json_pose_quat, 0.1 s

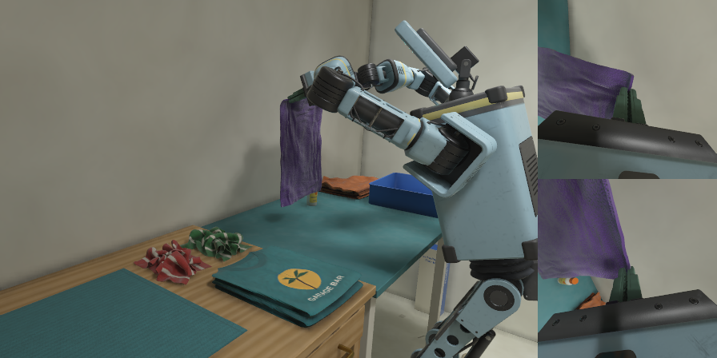R 622 -99 1310, 91 -1 -40, 40 0 91, 3. L 618 125 1308, 92 0 -40, 40 1 92, 3. Base. Camera -267 1374 1381, 60 -76 -24, -78 -62 2
{"right": {"position": [0.622, -0.099, 1.310], "rotation": [0.389, 0.596, 0.589, 0.383], "gripper": 0.003}, "left": {"position": [0.618, 0.125, 1.308], "rotation": [0.387, 0.590, 0.594, 0.386], "gripper": 0.003}, "base": [0.000, 0.000, 0.000]}

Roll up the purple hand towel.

{"right": {"gripper": 0.001}, "left": {"position": [0.617, 0.125, 1.308], "rotation": [0.387, 0.589, 0.595, 0.386]}}
